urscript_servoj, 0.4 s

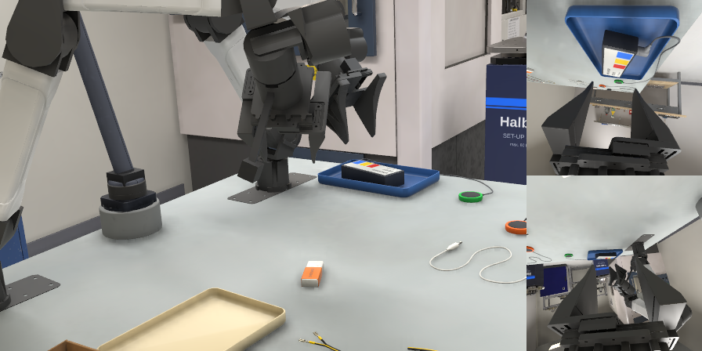R joints 41 26 70 71 45 -70, 314 44 154, -35 63 -70, -89 -46 3, 66. L joints -78 -29 137 72 45 -92, 177 421 90, 68 -16 -71, 24 97 1, 66. Camera 911 -679 392, -64 72 -27, 76 65 -7
servoj([0.7227, 0.4491, 1.2297, 1.2473, 0.7928, -1.2229]) # right
rq_move(32) # right
servoj([-1.3548, -0.4996, 2.3923, 1.2625, 0.7906, -1.6068]) # left
rq_move(31) # left

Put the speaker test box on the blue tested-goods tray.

rq_move(33) # right
servoj([-1.3573, -0.5020, 2.3544, 1.3088, 0.7908, -1.6109]) # left
